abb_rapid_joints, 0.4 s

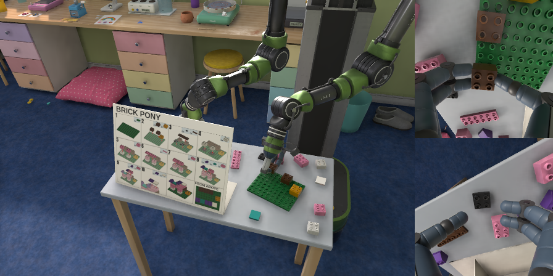R joints 34 -6 99 -39 -84 -102, 341 -483 47, 1 0 -100, 37 93 0, 43, tips 0 -30 130, 12 30 131, -12 30 131. L joints -49 13 75 -23 -56 -141, 444 -150 33, -3 2 -100, 95 -31 -3, 27, tips 0 22 129, 12 -22 130, -12 -22 130. Torso joints 643. Base. Camera 1244 -96 848, -72 -26 -65, -30 95 -5
T_ROB_R: MoveAbsJ [34.3,-5.7,99.1,-39.0,-84.1,-101.7], vmax, fine, tool0;
T_ROB_R: g_MoveTo 42.9;
T_ROB_R: Set_thumb [0.0,-30.3,129.6];
T_ROB_R: Set_index [11.5,29.8,131.1];
T_ROB_R: Set_middle [-11.5,29.6,131.0];
T_ROB_L: MoveAbsJ [-49.4,13.2,74.6,-23.4,-56.4,-141.3], vmax, fine, tool0;
T_ROB_L: g_MoveTo 27.1;
T_ROB_L: Set_thumb [0.0,22.1,128.5];
T_ROB_L: Set_index [11.5,-22.1,130.4];
T_ROB_L: Set_middle [-11.5,-22.1,130.4];
Set_torso [643.5];
Set_base [0.0,0.0,0.0];

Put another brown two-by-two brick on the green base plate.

T_ROB_R: g_MoveTo 43.1;
T_ROB_R: Set_thumb [0.0,-30.2,130.2];
T_ROB_R: Set_index [11.5,29.9,131.0];
T_ROB_R: Set_middle [-11.5,28.8,131.3];
T_ROB_L: MoveAbsJ [-49.4,13.4,73.2,-22.7,-54.5,-142.1], vmax, fine, tool0;
T_ROB_L: g_MoveTo 12.4;
T_ROB_L: Set_thumb [0.0,16.8,126.1];
T_ROB_L: Set_index [11.5,-17.1,128.4];
T_ROB_L: Set_middle [-11.5,-18.2,129.3];
Set_base [0.1,0.0,0.0];
